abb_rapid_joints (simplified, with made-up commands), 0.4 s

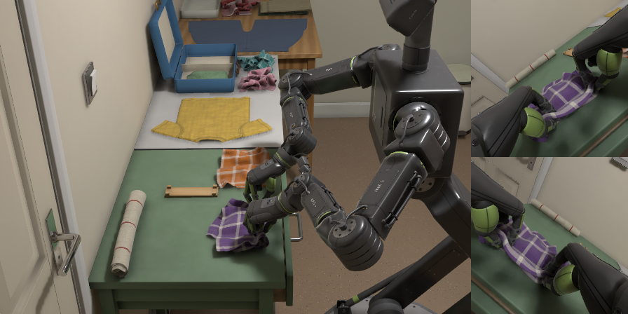R joints 64 30 -97 121 13 -76 95, 417 -4 808, 14 17 -98, 97 17 17, 0, tips 14 36 124, 23 50 125, 6 52 125, -10 42 58, -22 41 52. L joints 58 53 -90 129 13 -63 85, 413 118 810, 13 -16 -98, -97 17 -16, 0, tips 13 -37 124, 24 -52 126, 7 -54 125, -10 -42 58, -22 -41 52. Torso joints 385. Base. Camera 398 1498 1828, 4 -87 -50, -100 -3 -3
T_ROB_R: MoveAbsJ [63.7,30.1,-97.3,121.4,12.6,-75.8,94.8], v10, fine, tool0;
T_ROB_R: g_MoveTo 0.3;
T_ROB_R: Set_thumb [14.2,35.5,124.5];
T_ROB_R: Set_index [23.0,50.0,125.5];
T_ROB_R: Set_middle [6.0,51.6,124.9];
T_ROB_R: Set_ring [-9.6,42.2,57.6];
T_ROB_R: Set_little [-21.6,40.6,52.4];
T_ROB_L: MoveAbsJ [57.5,53.2,-90.5,129.4,13.0,-63.1,85.0], v10, fine, tool0;
T_ROB_L: g_MoveTo 0.4;
T_ROB_L: Set_thumb [13.4,-37.5,124.0];
T_ROB_L: Set_index [23.6,-52.0,125.6];
T_ROB_L: Set_middle [7.2,-53.8,125.0];
T_ROB_L: Set_ring [-9.6,-41.7,57.7];
T_ROB_L: Set_little [-21.9,-40.7,52.3];
Set_torso [385.0];
Set_base [0.0,0.0,0.0];

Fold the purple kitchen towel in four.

T_ROB_R: MoveAbsJ [63.7,30.1,-97.3,121.4,12.6,-75.7,94.7], v10, fine, tool0;
T_ROB_R: g_MoveTo 32.1;
T_ROB_R: Set_thumb [15.2,23.5,124.5];
T_ROB_R: Set_index [23.4,70.1,125.8];
T_ROB_R: Set_middle [6.7,70.0,124.9];
T_ROB_R: Set_ring [-9.6,41.0,64.6];
T_ROB_R: Set_little [-21.6,38.6,59.4];
T_ROB_L: MoveAbsJ [57.5,53.3,-90.5,129.4,13.0,-63.0,85.0], v10, fine, tool0;
T_ROB_L: g_MoveTo 31.8;
T_ROB_L: Set_thumb [15.4,-23.5,124.0];
T_ROB_L: Set_index [23.6,-70.0,125.6];
T_ROB_L: Set_middle [6.0,-69.8,125.7];
T_ROB_L: Set_ring [-9.5,-40.5,64.8];
T_ROB_L: Set_little [-21.2,-39.3,59.2];
Set_base [-0.1,0.2,0.0];
